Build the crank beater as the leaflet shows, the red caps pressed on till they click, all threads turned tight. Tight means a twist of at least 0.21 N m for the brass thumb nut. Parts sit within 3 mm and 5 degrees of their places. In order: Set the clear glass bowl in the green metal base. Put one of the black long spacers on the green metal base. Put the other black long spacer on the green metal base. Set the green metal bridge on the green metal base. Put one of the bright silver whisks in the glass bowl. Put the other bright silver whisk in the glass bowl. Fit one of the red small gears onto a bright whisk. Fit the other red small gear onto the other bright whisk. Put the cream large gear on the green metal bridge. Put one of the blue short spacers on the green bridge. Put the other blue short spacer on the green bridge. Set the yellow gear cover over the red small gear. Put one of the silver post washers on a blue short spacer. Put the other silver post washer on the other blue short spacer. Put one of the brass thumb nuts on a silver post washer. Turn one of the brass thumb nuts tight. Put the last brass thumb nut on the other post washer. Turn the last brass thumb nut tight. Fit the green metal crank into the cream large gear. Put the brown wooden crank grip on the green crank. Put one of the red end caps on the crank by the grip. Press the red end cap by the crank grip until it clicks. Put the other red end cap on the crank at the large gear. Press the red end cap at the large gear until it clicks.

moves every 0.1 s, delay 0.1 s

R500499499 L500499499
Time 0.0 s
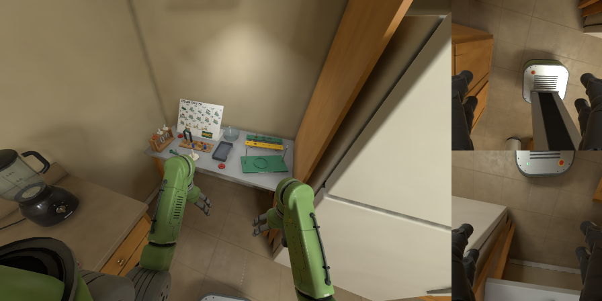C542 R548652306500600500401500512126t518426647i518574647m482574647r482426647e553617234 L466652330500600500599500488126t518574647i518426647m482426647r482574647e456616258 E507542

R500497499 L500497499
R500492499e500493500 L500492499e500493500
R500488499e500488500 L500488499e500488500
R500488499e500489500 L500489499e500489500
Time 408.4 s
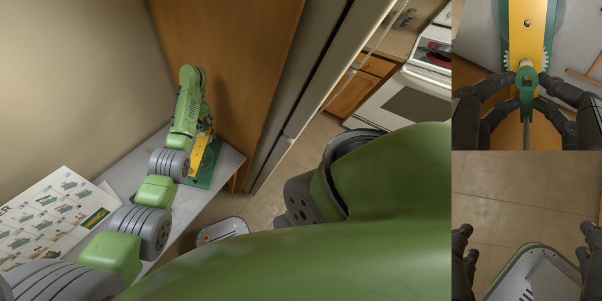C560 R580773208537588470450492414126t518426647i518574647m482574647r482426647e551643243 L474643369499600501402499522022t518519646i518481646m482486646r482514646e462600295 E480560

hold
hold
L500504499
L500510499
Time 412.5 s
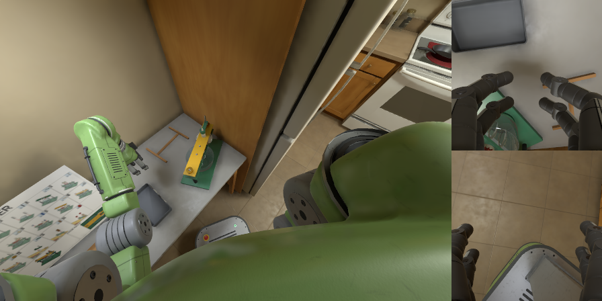C560 R581773208537588471450492414126t518426647i518574647m482574647r482426647e551643243 L404653318501600502436499577032t518524646i518476647m482476647r482525646e440608252 E480560

L467515456499512501500
L469515455499512500500
L470515454499512500500
L471515454499512501500e503510483
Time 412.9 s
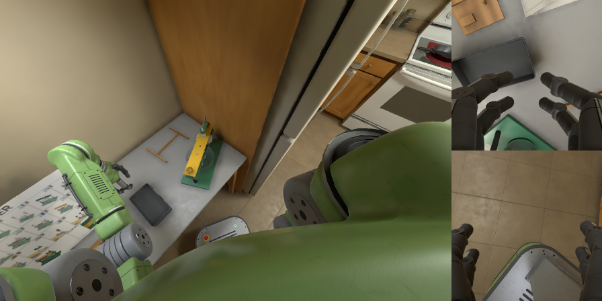C560 R581773208537588471450492414126t518426647i518574647m482574647r482426647e551643243 L391659299501600501451499587032t518524646i518476647m482476647r482525646e440612243 E480560

L472515453499512501500
L473515452500512501500
L475514451500512501500
L476514451499512501500
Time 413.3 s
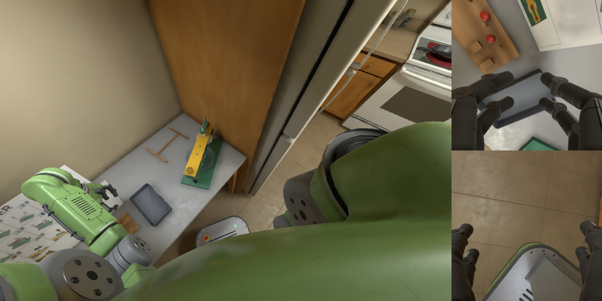C560 R581773208537588471450492414126t518426647i518574647m482574647r482426647e551643243 L379665280500600501466499594032t518524646i518476647m482476647r482525646e441615236 E480560

L478514450499511500500
L479515450499512500500
L480515449499512501500
L482515448499512501500
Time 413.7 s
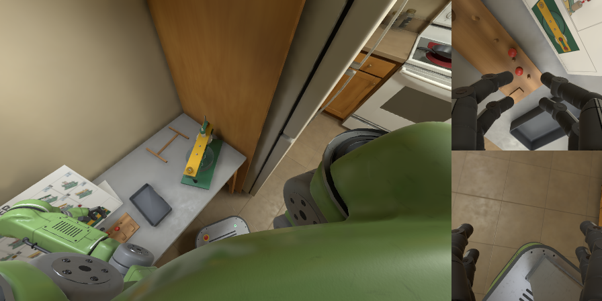C560 R581773208537588471450492414126t518426647i518574647m482574647r482426647e551643243 L370671260501600501482499598032t518524646i518476647m482476647r482525646e441616233 E480560

L483515448499512501500
L485515448499512501500
L486515448499512501500
L488514448499512500500
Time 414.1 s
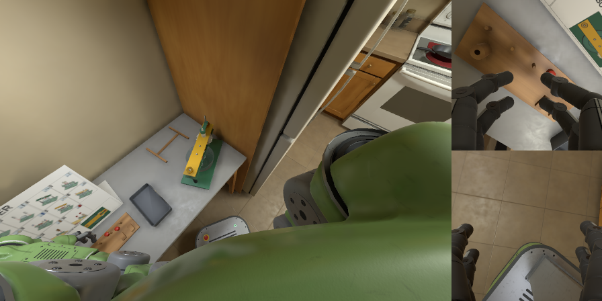C560 R581773208537588471450492414126t518426647i518574647m482574647r482426647e551643243 L363677238500600501499499600032t518524646i518476647m482476647r482525646e440617230 E480560

L490512454499510500500
L493510462499508501500
L496506478499505501500
hold
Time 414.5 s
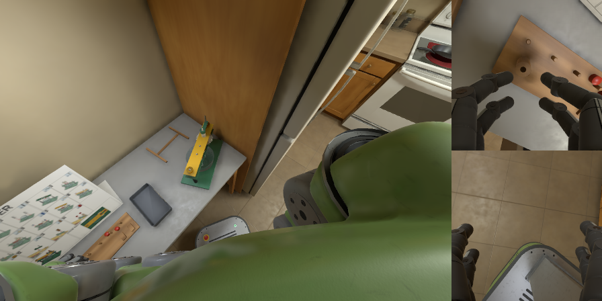C560 R581773208537588471450492414126t518426647i518574647m482574647r482426647e552643244 L360682220500600501512499599032t518524646i518476647m482476647r482525646e437617227 E480560

L500499500
hold
L501501501
L501511503
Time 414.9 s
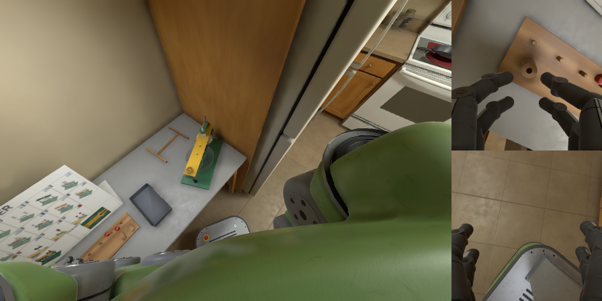C560 R581773208537588471450492414126t518426647i518574647m482574647r482426647e551643243 L359682219500600500513500599032t518524646i518476647m482476647r482525646e436617227 E480560

L501521504
L500523503
L500518501
L501510500
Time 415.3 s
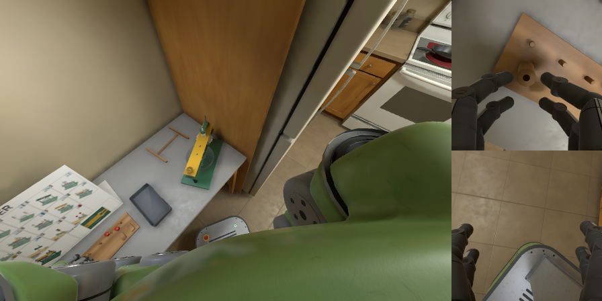C560 R581773208537588471450492414126t518426647i518574647m482574647r482426647e551643243 L359690220500600500513500599032t518524646i518476647m482476647r482525646e436620227 E480560

hold
hold
Lt500498500i500503500m500503500r500498500
Lt500495500i500505500m500505500r500495500
Li500505500m500505500
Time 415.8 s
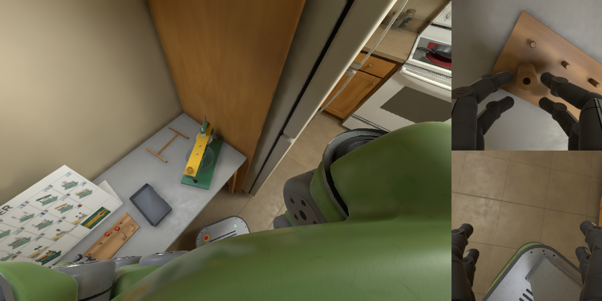C560 R581773208537588471450492414126t518426647i518574647m482574647r482426647e551643243 L359692220500600500513500599031t518524646i518476647m482476647r482524646e436621227 E480560

Lt500495500i500505500m500505500r500495500
Lt500495500i500505500m500505500r500495500
Lt500495500i500505500m500505500r500495500
Lt500501500i500500499m500505500r500495500
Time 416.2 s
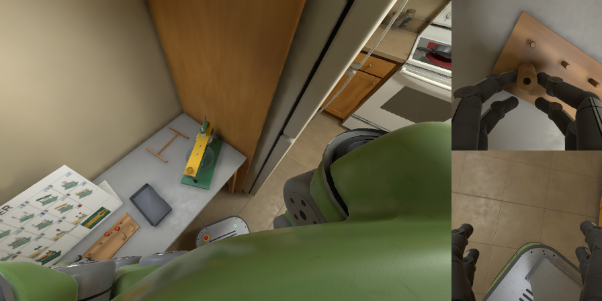C560 R581773208537588471450492414126t518426647i518574647m482574647r482426647e551643243 L359692220500600500513500599020t518518647i518481647m482482647r482518646e436621227 E480560

Li500500499m500505500r500495500
Lm500505500r500495500
Lm500506500r500495500
Lm500506500r500495500
